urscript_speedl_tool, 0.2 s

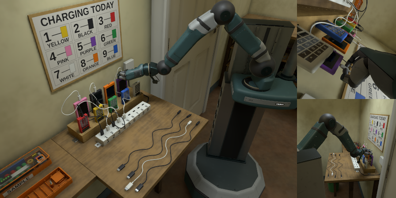R -148 568 1018, -75 20 63, -65 -3 -76, 0, tips 17 35 107, 18 56 109, 7 45 63. Base. Camera 749, 0 59 81, 100 0 0

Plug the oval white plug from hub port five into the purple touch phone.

speedl(in_tool([0.019, 0.002, 0.004, 0.01, -0.01, 0.01]), a=5)
rq_move(255)
set_thumb([0.002, 0.023, -0.020])
set_index([0.005, -0.020, -0.015])
set_middle([0.000, 0.000, 0.000])
set_base([0.000, 0.000, 0.00])
